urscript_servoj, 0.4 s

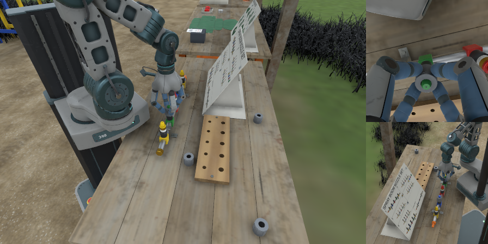R joints -14 -77 -13 148 0 45 17, 216 245 99, 0 0 -100, 27 96 0, 27, tips 0 -23 157, 21 0 157, 0 23 157, -25 0 156. Torso joints 583. Base. Camera 776 -108 588, -61 46 -65, 61 79 -2
servoj([-0.2469, -1.3397, -0.2238, 2.5818, -0.0038, 0.7872, 0.2956])
rq_move(212)
set_thumb([0.000, -0.023, 0.157])
set_index([0.021, 0.000, 0.157])
set_middle([0.000, 0.023, 0.157])
set_ring([-0.025, 0.000, 0.156])
set_torso([0.583])
set_base([0.000, 0.000, 0.0000])

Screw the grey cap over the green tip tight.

servoj([-0.2364, -1.3378, -0.2228, 2.5819, -0.0058, 0.7873, 1.1853])
rq_move(236)
set_thumb([0.000, -0.010, 0.151])
set_index([0.002, 0.000, 0.147])
set_middle([0.000, 0.001, 0.146])
set_ring([-0.005, 0.000, 0.147])
